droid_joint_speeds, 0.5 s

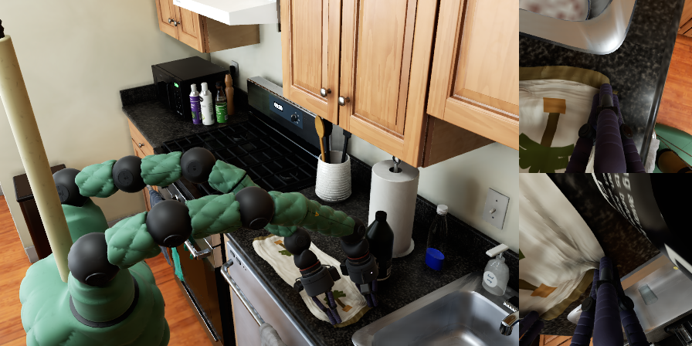R joints 11 63 14 49 -48 48 -69, 719 -340 15, 15 -28 -95, 99 -1 16, 4. L joints -30 88 -6 64 27 21 -42, 589 -339 17, 14 -58 -80, -74 -60 30, 5. Torso joints 372. Camera -7 -1103 1027, 39 78 -49, 88 -48 -5

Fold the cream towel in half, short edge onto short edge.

[0.00, 0.00, 0.00, 0.00, 0.00, 0.00, 0.00, 1.00, 0.00, 0.00, 0.00, 0.00, 0.00, 0.00, 0.00, 0.93, 0.000]
